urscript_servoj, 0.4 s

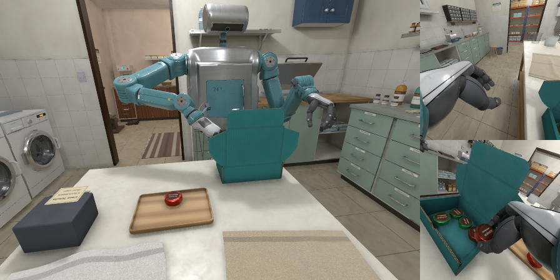R joints 68 49 -86 112 38 -37 66, 485 -91 100, 3 37 -93, 92 35 17, 30, tips 15 14 124, 15 74 125, 6 45 63. L joints 10 15 7 133 13 -85 56, 479 279 174, 44 -43 -79, -76 -64 -8, 32, tips 15 -23 125, 21 -70 125, 4 -70 125. Torso joints 383. Base. Camera 1116 -210 384, -93 11 -35, 13 99 -2
servoj([1.1926, 0.8531, -1.5092, 1.9576, 0.6629, -0.6540, 1.1455]) # right
rq_move(174) # right
set_thumb([0.015, 0.014, 0.124]) # right
set_index([0.015, 0.074, 0.125]) # right
set_middle([0.006, 0.045, 0.063]) # right
servoj([0.1738, 0.2656, 0.1289, 2.3289, 0.2308, -1.4829, 0.9724]) # left
rq_move(171) # left
set_thumb([0.015, -0.023, 0.125]) # left
set_index([0.021, -0.070, 0.125]) # left
set_middle([0.004, -0.070, 0.125]) # left
set_torso([0.383])
set_base([0.000, 0.000, 0.0000])

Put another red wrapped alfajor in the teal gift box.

servoj([1.3445, 0.6609, -1.6715, 1.7799, 1.0388, -0.4750, 0.7502]) # right
rq_move(214) # right
set_thumb([0.017, 0.027, 0.122]) # right
set_index([0.016, 0.063, 0.123]) # right
servoj([0.1729, 0.2657, 0.1297, 2.3286, 0.2320, -1.4814, 0.9719]) # left
set_index([0.021, -0.070, 0.126]) # left
